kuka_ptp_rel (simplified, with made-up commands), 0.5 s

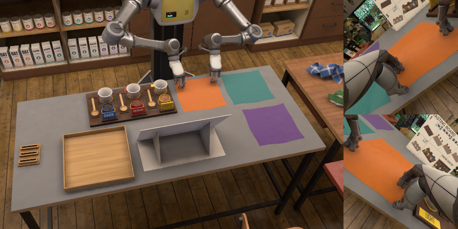R joints 76 55 -97 130 30 -74 105, 571 -111 837, 2 1 -100, 100 5 2, 47, tips 13 14 135, 26 78 136, 7 77 136, -11 44 71. L joints 46 43 -61 128 25 -91 75, 571 97 837, 2 0 -100, -99 12 -2, 46, tips 13 -16 135, 26 -78 136, 6 -78 136, -11 -43 71. Torso joints 647. Base. Camera 2008 -614 2231, -64 21 -74, 27 96 3

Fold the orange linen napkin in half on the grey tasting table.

R: PTP_REL {A1 0.17, A2 -0.14, A3 0.31, A4 -1.12, A5 0.58, A6 0.76, A7 -0.72}
R: GRIP(9.2)
R: SET_thumb({thumb_x 1.2, thumb_y 17.9, thumb_z -4.9})
R: SET_index({index_x -2.0, index_y -13.4, index_z -2.8})
R: SET_middle({middle_x 0.0, middle_y -10.9, middle_z -3.5})
R: SET_ring({ring_x 0.0, ring_y 0.0, ring_z -2.7})
L: PTP_REL {A1 0.29, A2 -0.06, A3 0.28, A4 -1.15, A5 0.40, A6 0.80, A7 -0.58}
L: GRIP(18.8)
L: SET_thumb({thumb_x 1.0, thumb_y -13.4, thumb_z -2.3})
L: SET_index({index_x -1.0, index_y 11.3, index_z -2.0})
L: SET_middle({middle_x 0.0, middle_y 8.4, middle_z -1.9})
L: SET_ring({ring_x 0.0, ring_y 0.0, ring_z -2.1})
